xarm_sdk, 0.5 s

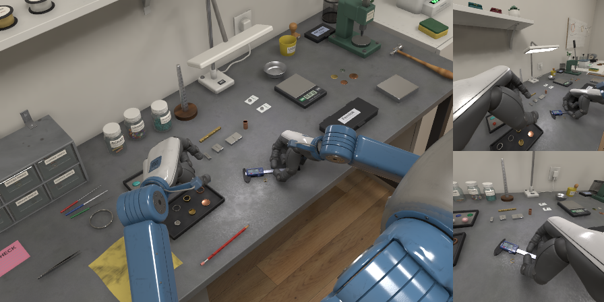R 667 -107 -1, 27 43 -86, 84 -54 0, 0, tips 24 50 155, 26 78 157, 9 62 94, -14 58 84, -30 58 76. L 675 139 197, 6 -66 -75, -86 35 -38, 24, tips 21 -34 176, 22 -98 178, 9 -62 106, -14 -57 94, -31 -55 85. Camera -69 600 1102, 57 -42 -70, -65 -76 -7
right.set_servo_cartesian([667.5, -107.1, -0.9, -179.8, -30.3, 57.4])
right.set_gripper_position(0)
right.move_thumb(24.4, 50.2, 154.9)
right.move_index(26.1, 77.9, 157.0)
right.move_middle(9.1, 61.6, 94.5)
right.move_ring(-13.6, 57.7, 84.3)
right.move_little(-30.1, 58.1, 76.2)
left.set_servo_cartesian([675.2, 139.2, 197.0, -153.4, -33.0, -127.7])
left.set_gripper_position(152)
left.move_thumb(21.3, -34.2, 176.4)
left.move_index(21.7, -98.1, 178.0)
left.move_middle(9.3, -61.7, 105.7)
left.move_ring(-14.0, -57.2, 93.6)
left.move_little(-30.5, -55.2, 84.8)

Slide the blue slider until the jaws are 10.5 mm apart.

right.set_servo_cartesian([667.7, -105.9, 36.7, -181.8, -30.7, 59.5])
right.move_thumb(25.3, 56.6, 152.0)
right.move_index(27.2, 72.3, 154.1)
right.move_middle(9.1, 63.2, 89.4)
right.move_ring(-14.2, 60.4, 79.4)
right.move_little(-30.4, 59.4, 72.3)
left.set_servo_cartesian([677.0, 115.0, 188.1, -153.4, -33.0, -127.7])
left.set_gripper_position(154)
left.move_thumb(21.4, -34.0, 176.4)
left.move_index(21.5, -98.4, 178.0)
left.move_middle(9.2, -61.6, 105.7)
left.move_ring(-14.0, -57.3, 94.0)
left.move_little(-30.3, -55.5, 84.9)
